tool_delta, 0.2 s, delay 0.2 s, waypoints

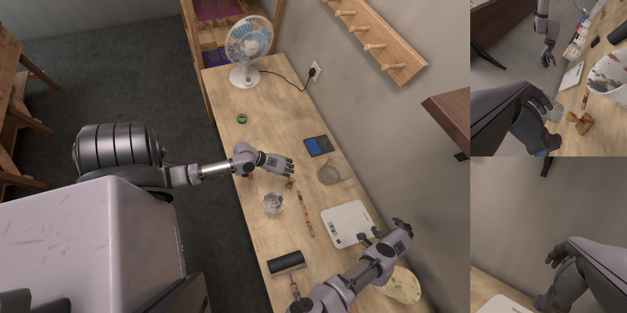R 579 756 44, 36 81 46, 81 -52 27, 60, tips 15 9 124, 24 85 126, 5 84 125, -14 85 122, -36 85 110. L 208 780 274, 49 85 17, -81 38 44, 46, tips 15 -17 124, 23 -77 126, 5 -77 125, -14 -78 122, -35 -78 109. Base. Camera 921, 0 91 40, 100 0 0

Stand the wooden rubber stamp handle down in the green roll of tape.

R507487470500521499499t500500500i500500500m500499500r500500500l501500500 L518479514509502530501t500500500i500500501m500500500r500500500l500500500
